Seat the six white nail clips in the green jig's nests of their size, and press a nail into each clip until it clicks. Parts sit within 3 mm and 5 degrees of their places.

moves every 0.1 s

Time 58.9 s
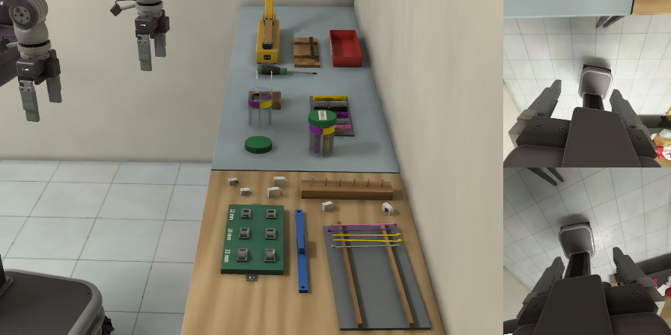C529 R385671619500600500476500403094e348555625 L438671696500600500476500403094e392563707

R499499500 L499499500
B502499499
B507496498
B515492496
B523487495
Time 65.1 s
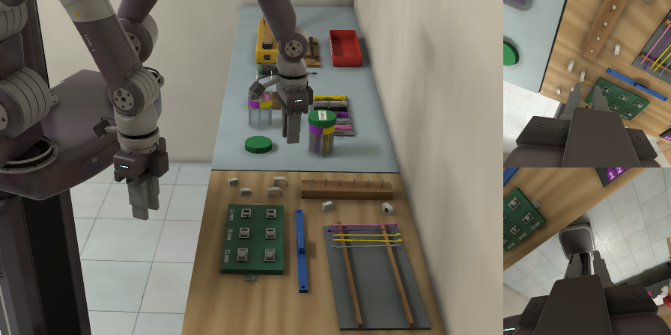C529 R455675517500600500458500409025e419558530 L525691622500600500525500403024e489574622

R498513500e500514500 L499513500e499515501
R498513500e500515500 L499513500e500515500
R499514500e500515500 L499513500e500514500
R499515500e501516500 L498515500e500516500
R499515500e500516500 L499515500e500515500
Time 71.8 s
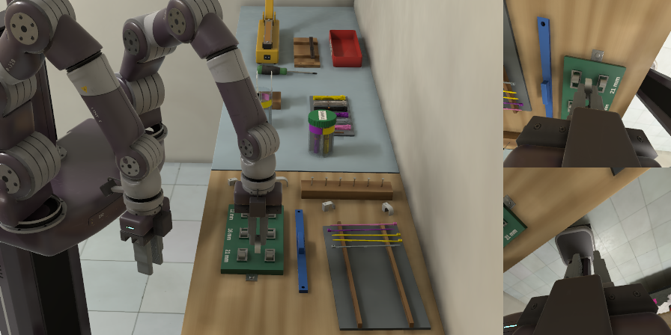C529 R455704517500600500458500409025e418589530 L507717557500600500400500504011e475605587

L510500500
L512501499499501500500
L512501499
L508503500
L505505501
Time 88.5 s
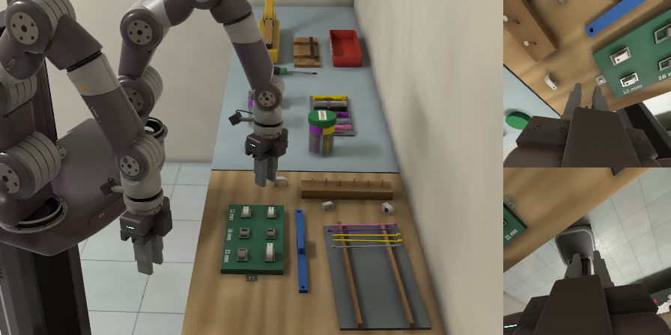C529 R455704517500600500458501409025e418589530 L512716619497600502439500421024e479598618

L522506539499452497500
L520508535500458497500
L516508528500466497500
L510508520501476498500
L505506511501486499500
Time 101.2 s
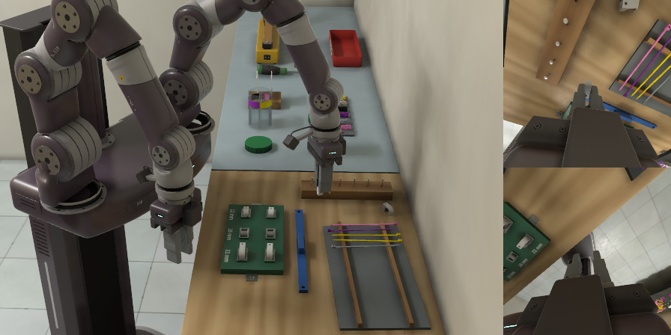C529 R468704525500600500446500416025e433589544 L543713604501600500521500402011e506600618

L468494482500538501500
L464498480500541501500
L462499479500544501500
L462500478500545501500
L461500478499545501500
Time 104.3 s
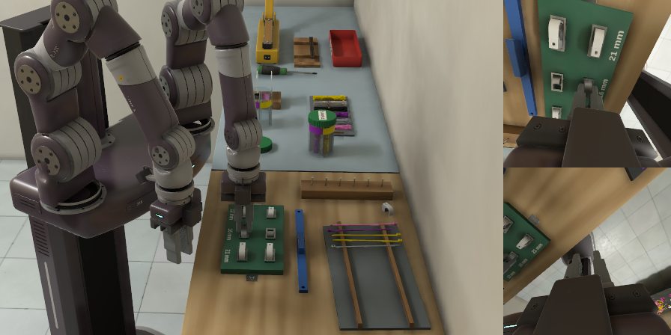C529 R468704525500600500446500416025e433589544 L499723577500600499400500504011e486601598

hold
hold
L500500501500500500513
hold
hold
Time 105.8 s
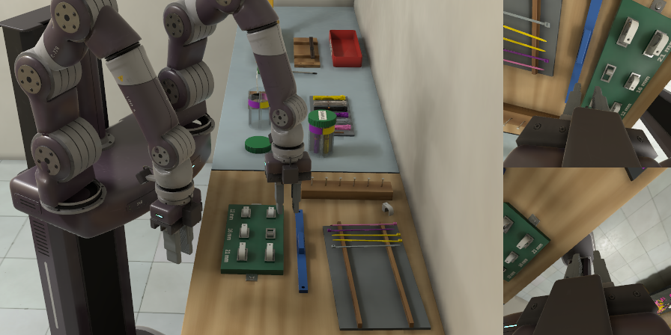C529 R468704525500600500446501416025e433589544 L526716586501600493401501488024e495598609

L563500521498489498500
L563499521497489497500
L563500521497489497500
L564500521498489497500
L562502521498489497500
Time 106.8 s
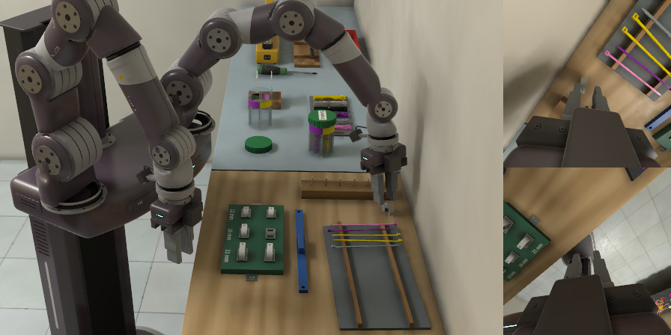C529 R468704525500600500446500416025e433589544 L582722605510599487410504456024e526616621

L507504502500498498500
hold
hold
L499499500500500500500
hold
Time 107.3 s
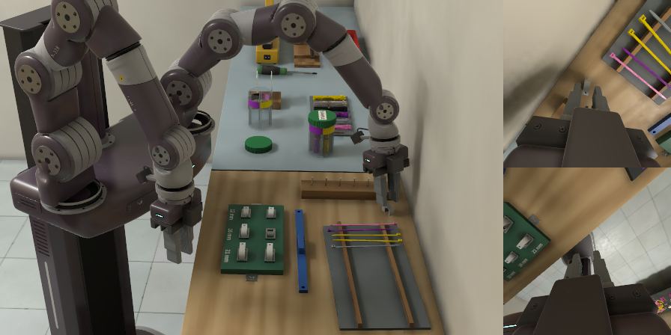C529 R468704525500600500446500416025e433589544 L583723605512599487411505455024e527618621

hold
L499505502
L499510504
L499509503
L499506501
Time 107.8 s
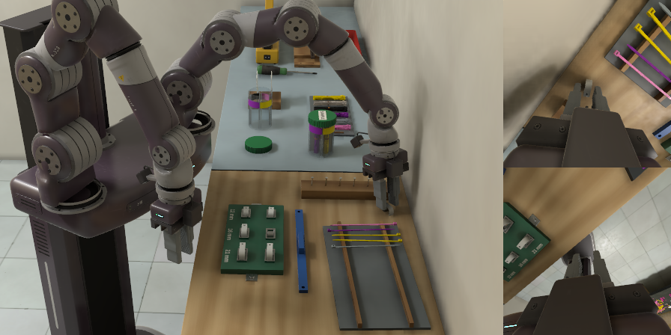C529 R468704525500600500446500416025e433589544 L583726606511599487411505455024e528620621

L499503500
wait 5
L498498500
hold
hold
hold
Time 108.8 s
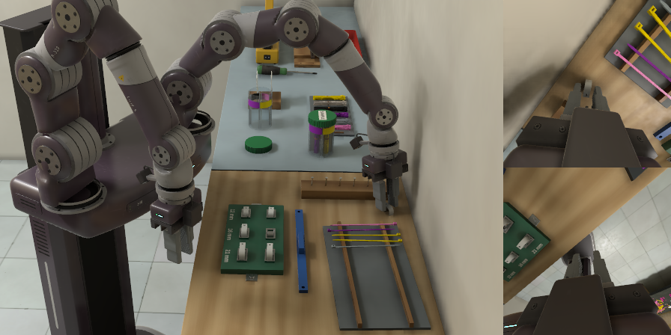C529 R468704525500600500446500416025e433589544 L582727606512599487411505455024e528620621

L499499500500500500476
hold
hold
hold
L499493501
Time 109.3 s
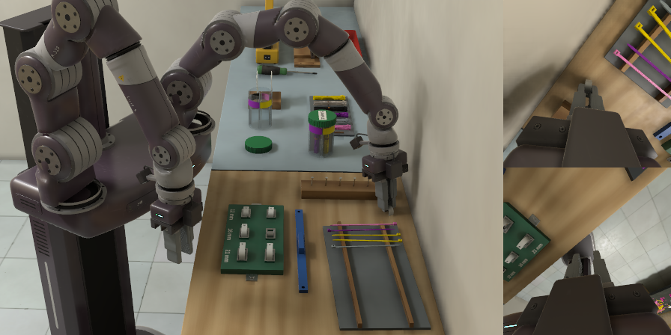C529 R468704525500600500446500416025e433589544 L582726606511599487411505455011e528620621

L497481502
L491471500500501500500
L482467495500504500500
L470473488500507501500
L457484482500509501500
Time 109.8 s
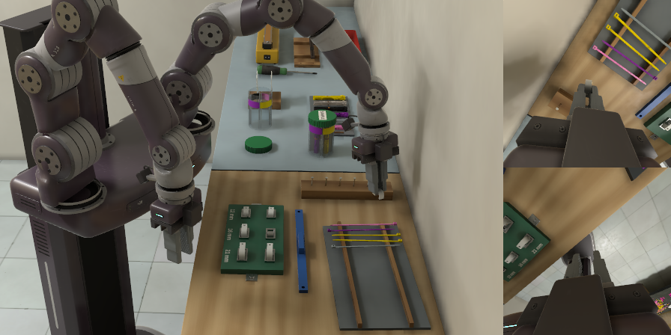C529 R468704525500600500446500416025e433589544 L573713603511598487408505461011e520610621

L446493477499511502500
L441497475499513502500
L439499475500513502500
L438500475500513502500
L437501475499513502500
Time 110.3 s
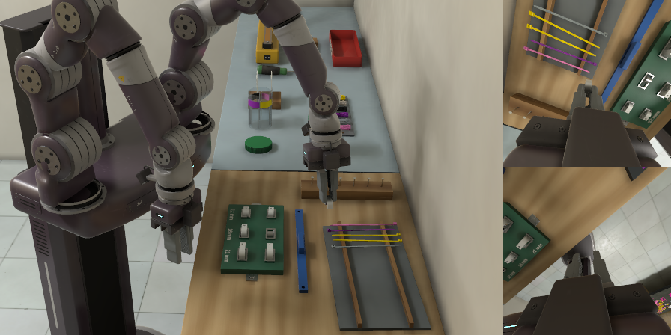C529 R468704525500600500446500416025e433589544 L543713589506599485402503482011e504600616

L437502474499513503500
L441505476499513503500
L448510479500512502500
L459513484500509502500
L470514489499506502500
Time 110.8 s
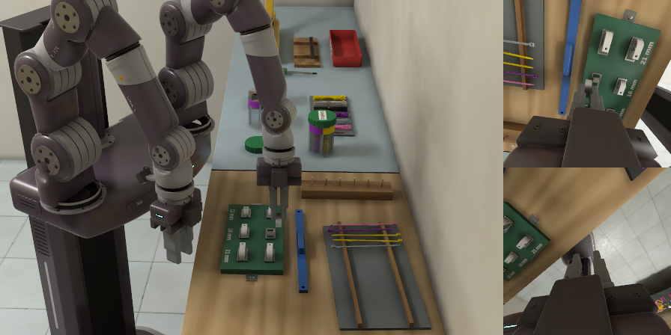C529 R468704525500600500446500416025e433589544 L517717578500599484400500502011e493599609

L482510494499504501500
hold
hold
L499500500
hold
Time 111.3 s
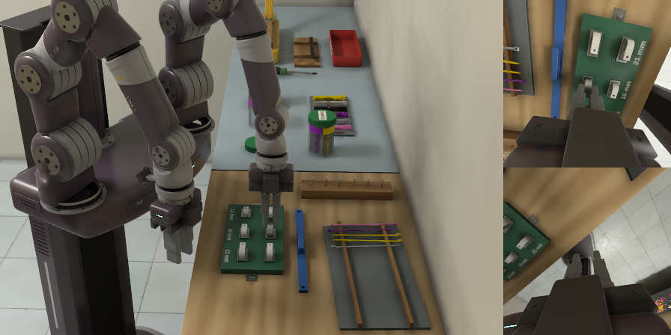C529 R468704525500600500446500416025e433589544 L513719577499599483400500505011e492600607

L500501500
L500504500
L500506501
L499507501
L499506501
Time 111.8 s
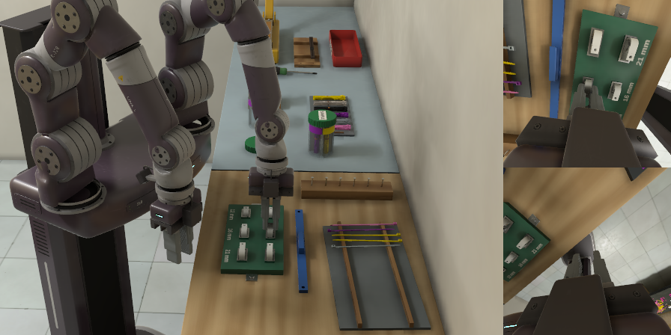C529 R468704525500600500446500416025e433589544 L514722577499599483400500504012e493602606

L500504500
hold
L499501500
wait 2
L499500500500500500510
L499500500500500500509
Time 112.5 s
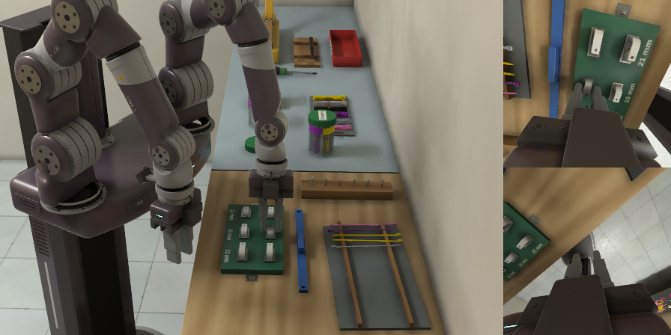C529 R468704525500600500446500416025e433589544 L514723577499599483400500504021e493603606

hold
hold
L500494501
L500484501
L502476505500496500500
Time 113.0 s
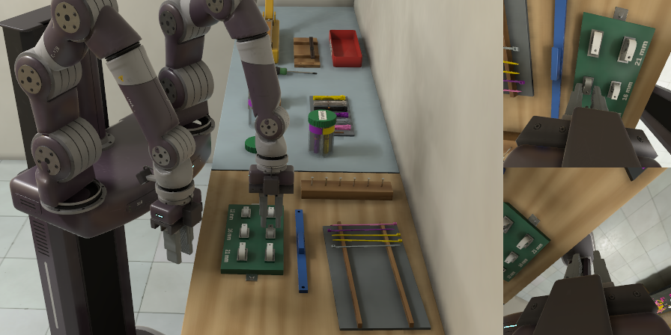C529 R468704525500600500446500416025e433589544 L514719577500599483400500504020e492601607

L507475514501487500500
L515482525503476500500
L522492536504466501500
L527498545505458502500
L530500551505453502500
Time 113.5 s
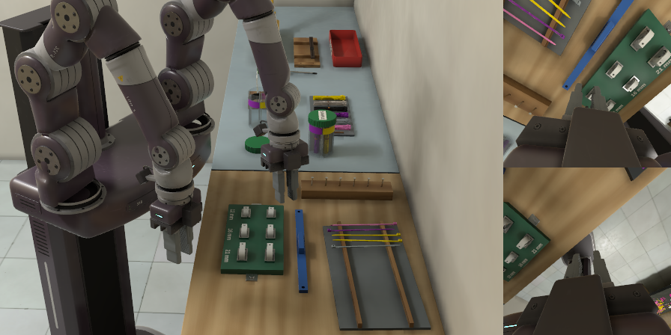C529 R468704525500600500446501416025e433589544 L524713594505599490413499450020e493594615

L531501554505450503500
L530502554505449504500
L527503550504453504500
L525504544503458503500
L519504535503467503500
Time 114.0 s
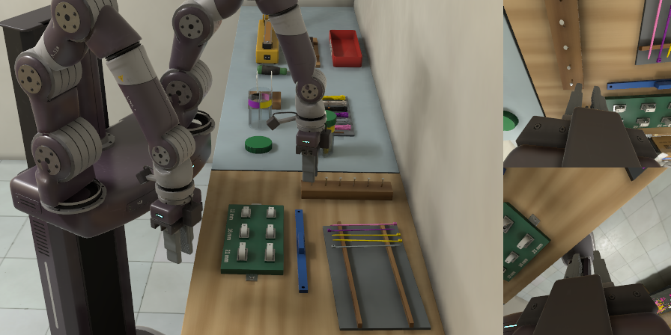C529 R468704525500600500446501416025e433589544 L538714619502600498478499402020e503595625

L513504525502477502500
L507503515501486501500
L503501506501494500500
L500500502501498500500
L499499500
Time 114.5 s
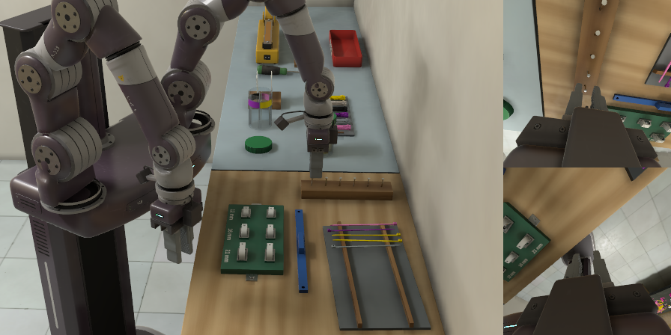C529 R468704525500600500446500416025e433589544 L541715625500600500496500400020e507597628

hold
L499500500501500500500
L499502501503500502500
L499505501504500502500
L499508501503500502500
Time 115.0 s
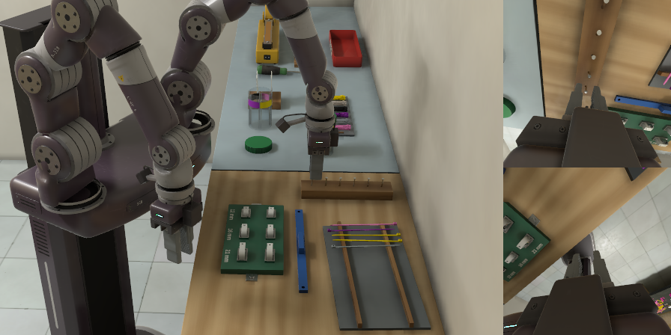C529 R468704525500600500446500416025e433589544 L541717625498600504496504400020e509598627

L498510500
L499509500
L499506500
L499502501
hold
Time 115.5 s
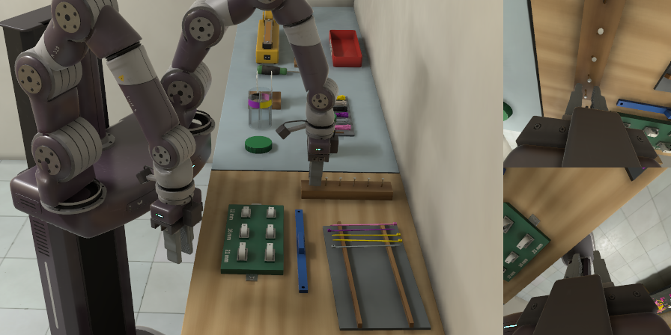C529 R468704525500600500446500416025e433589544 L541721625497600505496505400020e512601626

hold
hold
L499499500500500500480
hold
hold
hold
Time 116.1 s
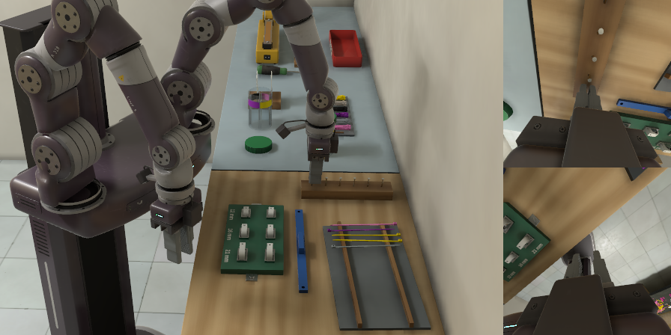C529 R468704525500600500446500416025e433589544 L541720625497600505496505400005e512601626

L500492499
L500478499
L497469495
L491467487
L483475476499500500500
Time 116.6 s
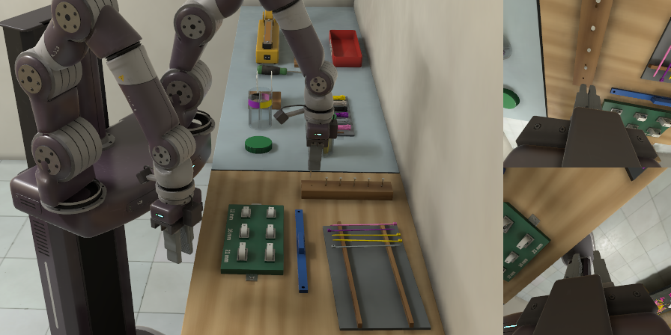C529 R468704525500600500446500416025e433589544 L539708621498600505496505400005e503595626

L477487465
L472496458499500500500
L469499454
L467500451498500500500
L466500451
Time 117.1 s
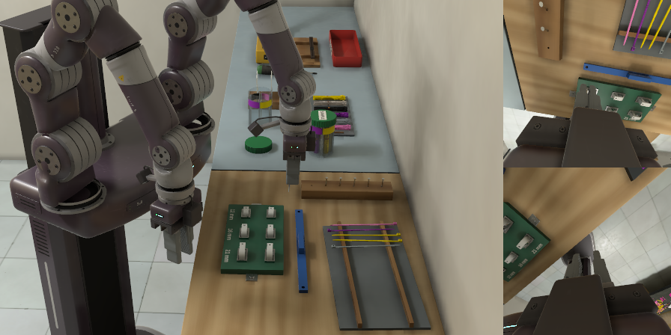C529 R468704525500600500446500416025e433589544 L524706598499600504496504400005e493591617

L467500452497500500500
L467500451
L467501451498500500500
L467502451498500500500
L469505453
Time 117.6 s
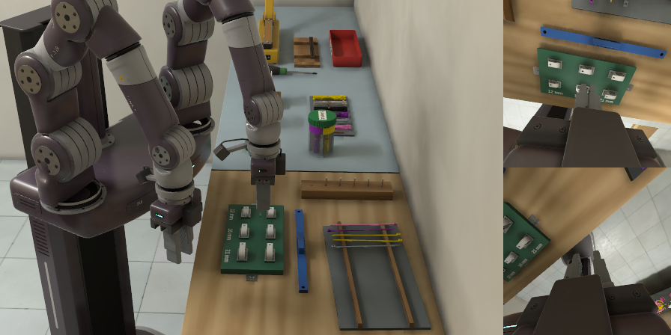C529 R468704525500600500446500416025e433589544 L508707572501600502496502400005e485592604

L473507459498500501500
L478509468498500500500
L484509478498500500500
L490507487
hold
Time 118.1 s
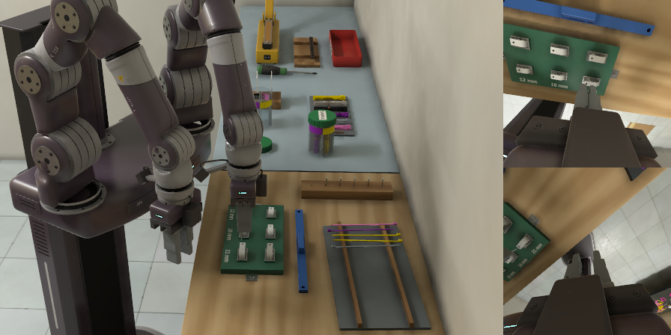C529 R468704525500600500446500416025e433589544 L500711559500600501496501400005e482597595

L499500499
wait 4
L500500501
hold
L500500501
hold
hold
L501502502498500500500
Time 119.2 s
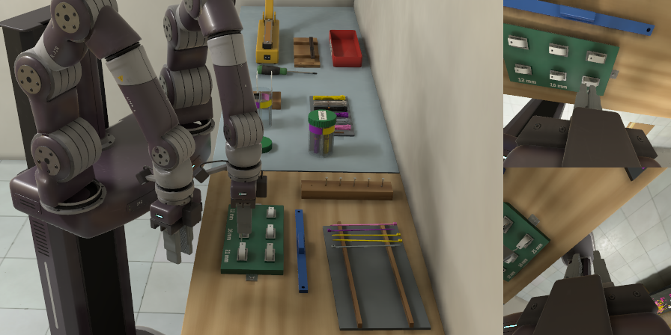C529 R468704525500600500446500416025e433589544 L500711559500600500496500400005e482597594

L502505502497500500500
L502506502
L500507501499500500500
L499508501
L499509501
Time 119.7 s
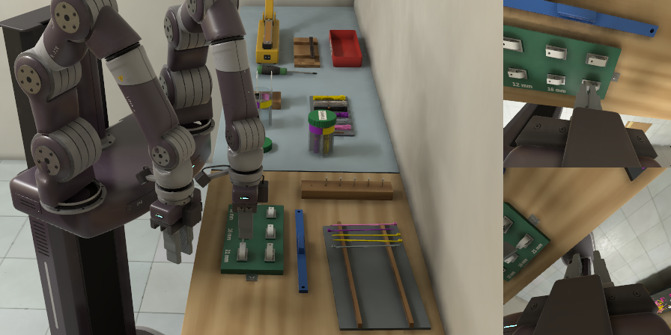C529 R468704525500600500446500416025e433589544 L501715559500600497496497400005e484599593

L500509501
L500510501
L500508501
L500507501500500500500
L500505501
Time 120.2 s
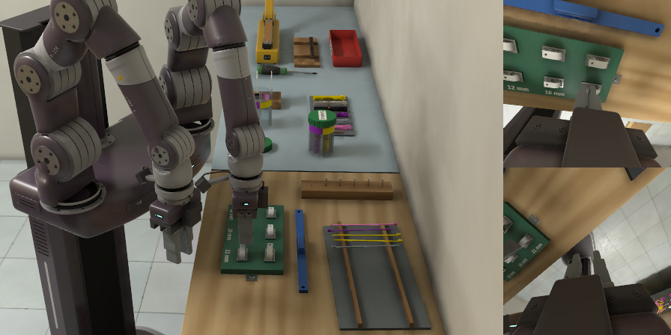C529 R468704525500600500446500416025e433589544 L501718559500600497496497400005e485601591

hold
L500501501
L500498501
hold
L500498501
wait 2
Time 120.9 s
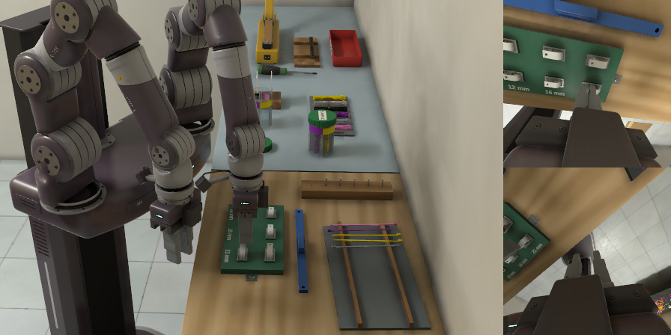C529 R468704525500600500446500416025e433589544 L501718559500600497496497400005e485600591

L500500501
L500501501
hold
hold
L500500501500500500515
hold
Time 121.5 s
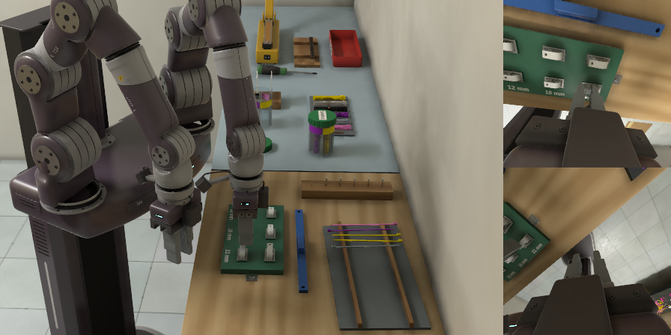C529 R468704525500600500446500416025e433589544 L501719559499600497496497400020e485601591

hold
hold
L499497500
L499488501
L501481502
L506485509
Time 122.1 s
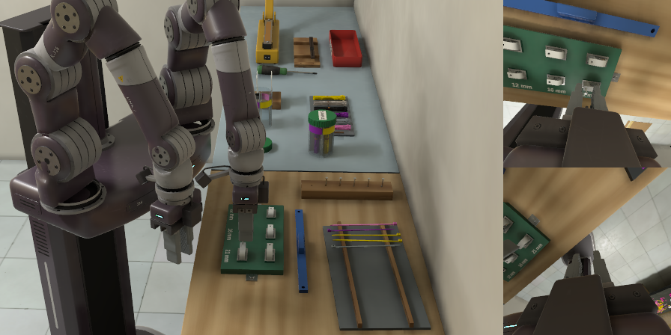C529 R468704525500600500446500416025e433589544 L501714560500600497496497400020e484598594

L513494518
L522499530501500500500
L530500538502500500500
L535500546
L537500549502500500500
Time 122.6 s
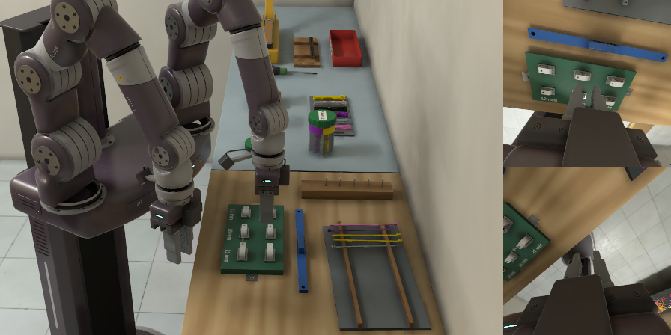C529 R468704525500600500446501416025e433589544 L513713576499600498496498400020e491596603

Re500501500 L537500549502500500500e523497521
L537500549503500500500
L537500550503500500500
L538500550503500500500
L538500550
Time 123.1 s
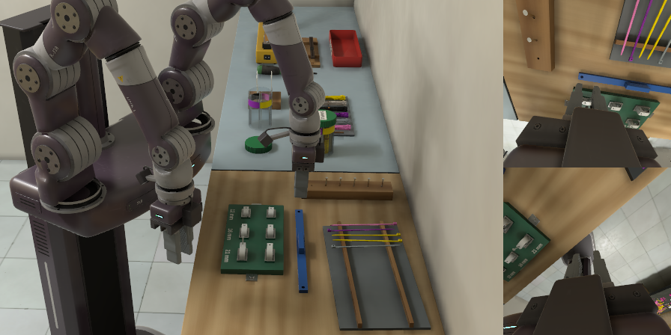C529 R468704525500600500446501416025e433589544 L533713602497600501496501400020e502596615

L537501549503500499500
L534503544503500499500
L528503538
L521503528502500499500
L514503519
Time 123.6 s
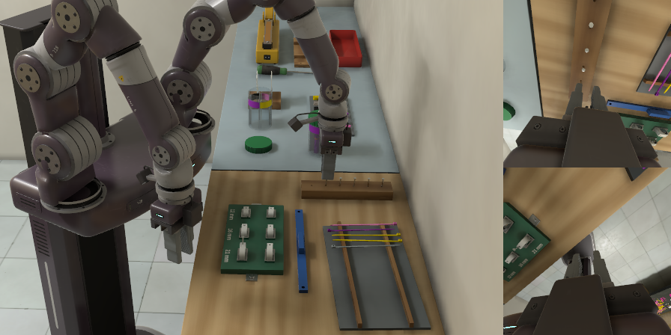C529 R468704525500600500446500416025e433589544 L549715623497600503496503400020e512600626

L506502509
L502500503501500500500
hold
hold
hold
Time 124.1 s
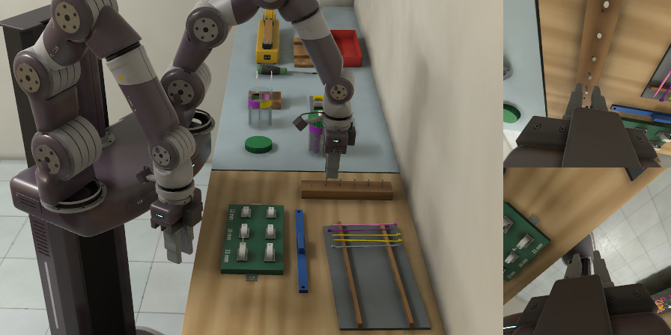C529 R468704525500600500446500416025e433589544 L551715625497600504496504400020e513601627

hold
L498499500
L498499499
hold
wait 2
L498506500500500499500
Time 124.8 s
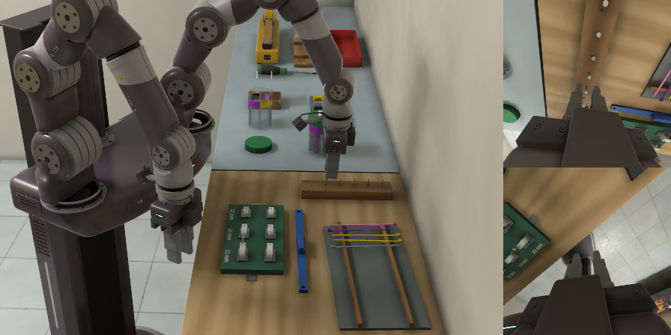C529 R468704525500600500446500416025e433589544 L550715625497600504496504400020e513601627

L496511500499500498500
L496511500
L498507501
L499504501
L499501500
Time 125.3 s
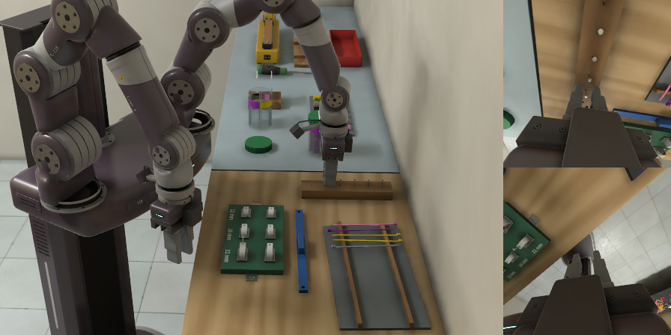C529 R468704525500600500446500416025e433589544 L550720625498600504496504400020e515603627

hold
hold
L499499500500500500480
hold
hold
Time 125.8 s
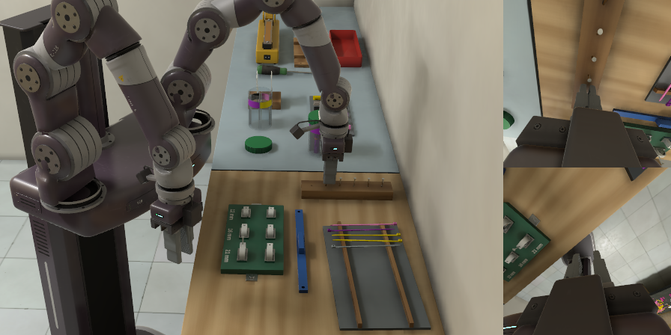C529 R468704525500600500446500416025e433589544 L550720625498600504496504400005e515603626

hold
L499496500
L499485500
L498473498
L494468489
L488470479
